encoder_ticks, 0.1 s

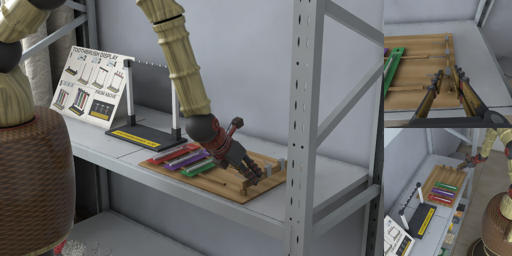R joints 45 44 25 94 -74 -38 -157, 608 -348 62, 70 14 -70, 20 -98 0, 25. Torso joints 255. Base. Camera -355 -1475 707, 53 78 -32, 82 -57 -2
2564,2550,2335,3112,1206,1611,261,25,255,0,0,2048

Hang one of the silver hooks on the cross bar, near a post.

2564,2550,2335,3113,1206,1611,261,0,255,0,0,2048
